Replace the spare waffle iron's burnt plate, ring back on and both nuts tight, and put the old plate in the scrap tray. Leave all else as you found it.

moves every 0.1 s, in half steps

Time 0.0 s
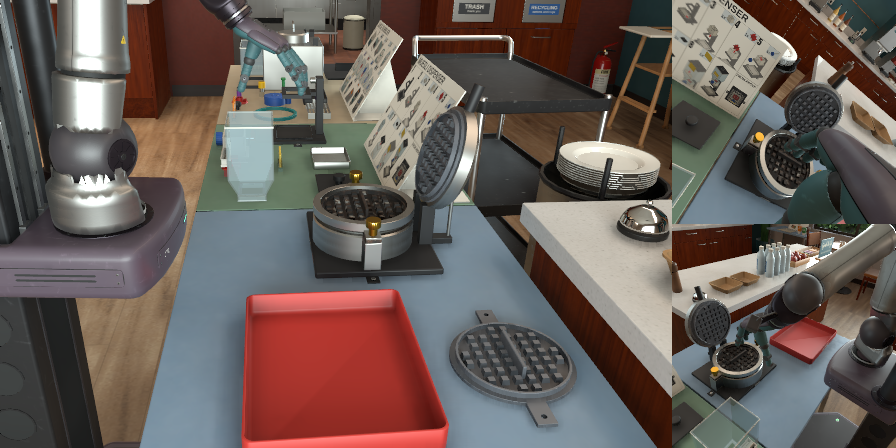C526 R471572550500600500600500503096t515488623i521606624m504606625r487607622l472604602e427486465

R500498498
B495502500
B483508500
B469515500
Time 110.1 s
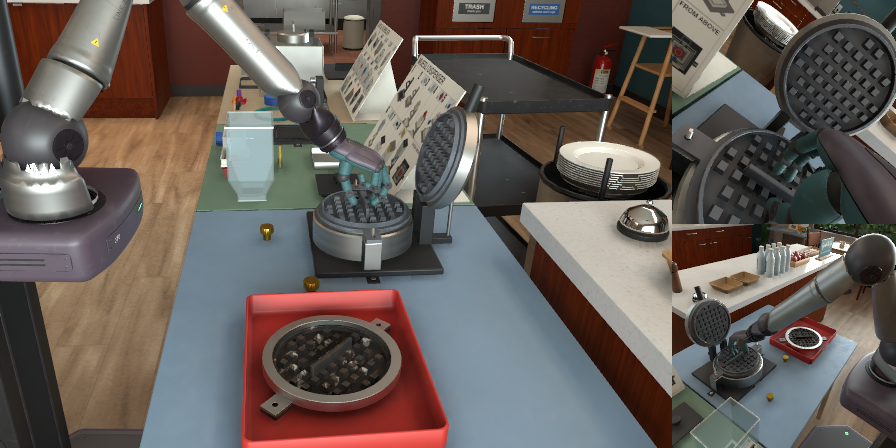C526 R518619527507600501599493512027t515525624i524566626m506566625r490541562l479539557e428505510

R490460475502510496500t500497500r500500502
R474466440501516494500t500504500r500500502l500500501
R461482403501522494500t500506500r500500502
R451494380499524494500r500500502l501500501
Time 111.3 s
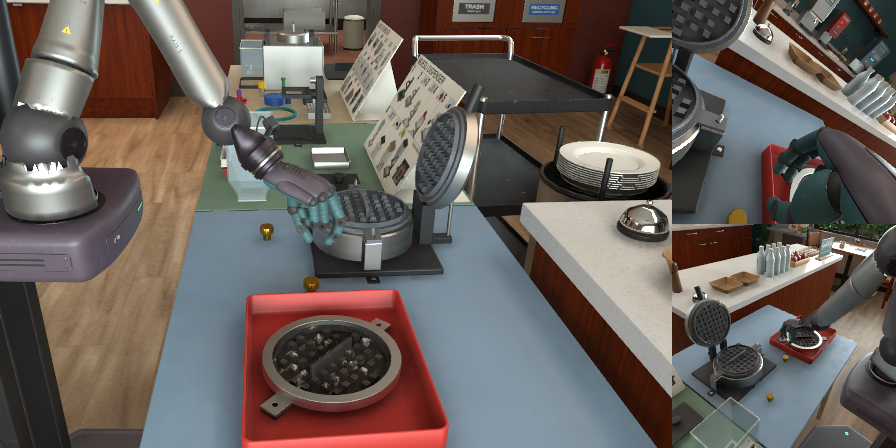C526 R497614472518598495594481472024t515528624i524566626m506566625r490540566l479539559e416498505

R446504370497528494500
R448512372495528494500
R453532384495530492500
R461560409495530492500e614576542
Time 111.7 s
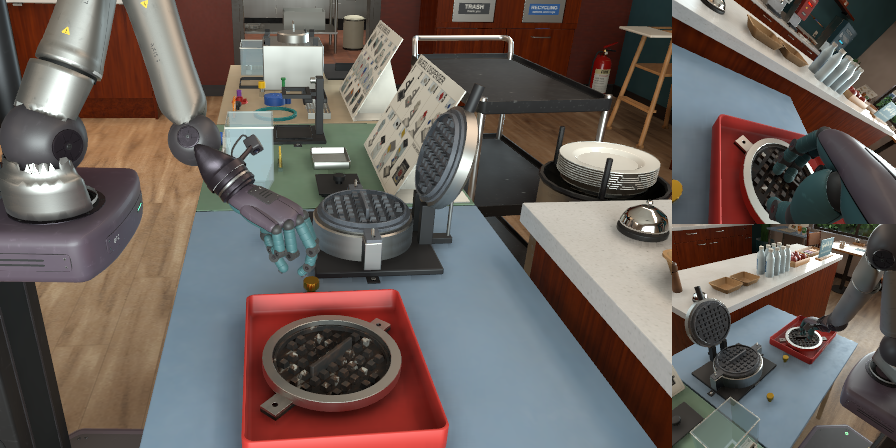C526 R490616452521597491588477458024t515528624i524566625m506566625r490540566l479539559e425498501

R472580438495528494500e624604563
R485578467496522496500e600606563
R493560485498516496500
R495532494
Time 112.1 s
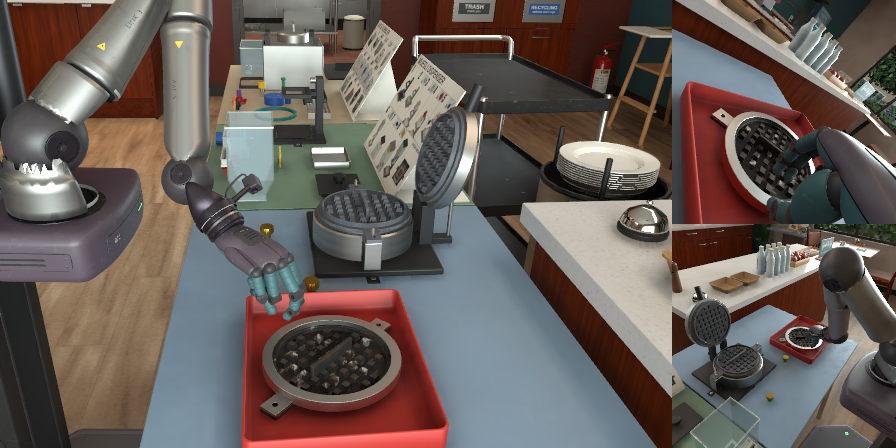C526 R486629442522596485579473445024t515528624i524566625m506566625r490540566l479539559e443515511

hold
R498502498500500500500
hold
hold
hold
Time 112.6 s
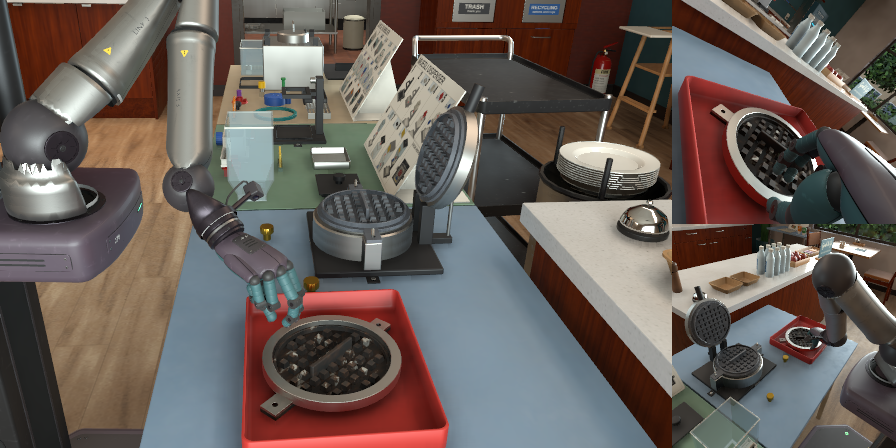C526 R485631442523596484578472444024t515528624i524566625m506566625r490540566l479539559e445518513

R500514500500504500500
R504530504500508500500t500505500i500494500m500495500
R504538504
R502532502t500505500i500494500m500495500
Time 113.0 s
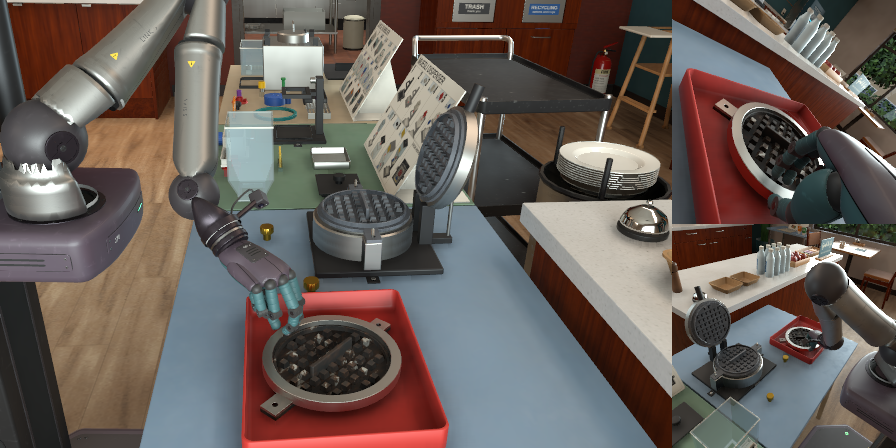C526 R486636442522596483576472442015t515532624i524561626m506562625r490540566l479539559e447523516

R498520498t500505500i500494500m500495500
Rt500505500i499499500m500499500
Rt500502499i499497499m500498499
Rt501508497i499495498m500496498r500500499l500500499
Rt501512495i499491497m499493497r500500497l500500497
Rt502514495m499492497
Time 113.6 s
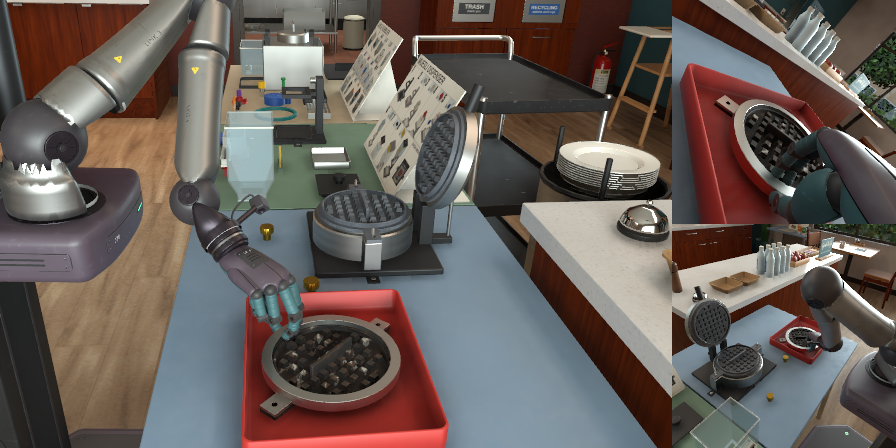C526 R486637442522596483576472442012t515534624i524560626m507561625r490540565l479539558e449525516

Rr500500497l501500497
Rt502513496r500500497l501501498
Ri498491497l501501498
R498500498500500502500r500500497l500500498
R498494498503500506500
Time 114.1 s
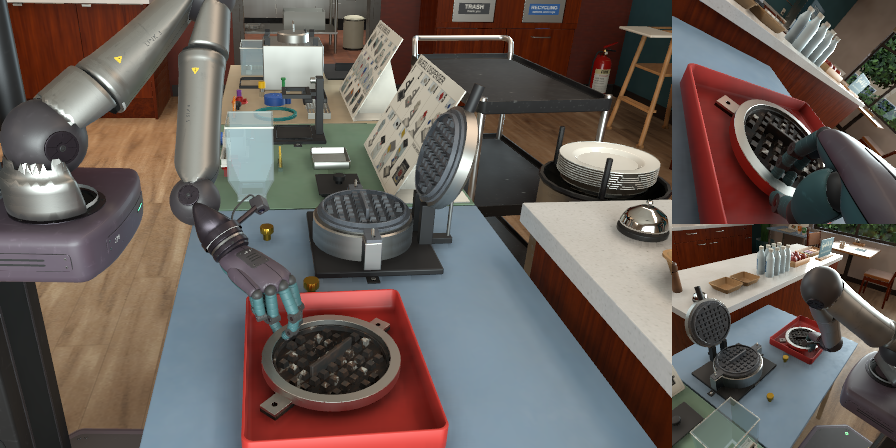C526 R486637442522596483576472442011t515534624i524560626m506561625r491540560l479540554e448525516

R500486498507500507500r500501497l500500498
R500478498509500509500
R500474496509500509500
R500476496509500509500m500494498r499501499l500501499
